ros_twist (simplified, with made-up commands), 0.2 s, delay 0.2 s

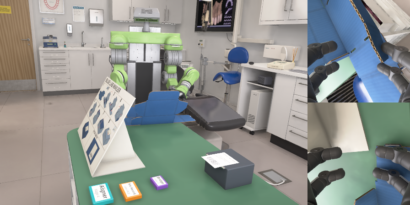R 695 -187 764, 49 -1 -87, -87 1 -49, 44, tips 18 -30 131, 18 30 131, -18 29 131, -18 -30 131. L 537 126 802, 49 -51 -71, -60 40 -70, 62, tips 18 39 140, 18 -39 140, -18 -40 140, -18 39 140. Base. Camera 1882 -158 1216, -96 12 -27, 11 99 3

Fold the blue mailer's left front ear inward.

right_twist: {linear: {x: 0.000, y: 0.000, z: 0.000}, angular: {x: 0.00, y: 0.00, z: 0.00}}
right_gripper: {position: 0.048}
right_thumb: {thumb_x: 0.000, thumb_y: 0.000, thumb_z: 0.000}
right_index: {index_x: 0.000, index_y: 0.000, index_z: 0.000}
right_middle: {middle_x: 0.000, middle_y: 0.000, middle_z: 0.000}
right_ring: {ring_x: 0.000, ring_y: 0.000, ring_z: 0.000}
left_twist: {linear: {x: 0.057, y: -0.073, z: 0.002}, angular: {x: 0.00, y: -0.07, z: -0.10}}
left_gripper: {position: 0.061}
left_thumb: {thumb_x: 0.000, thumb_y: 0.000, thumb_z: 0.000}
left_index: {index_x: 0.000, index_y: 0.000, index_z: 0.000}
left_middle: {middle_x: 0.000, middle_y: 0.000, middle_z: 0.000}
left_ring: {ring_x: 0.000, ring_y: 0.000, ring_z: 0.000}
cmd_vel: {linear: {x: 0.000, y: 0.000}, angular: {z: 0.00}}
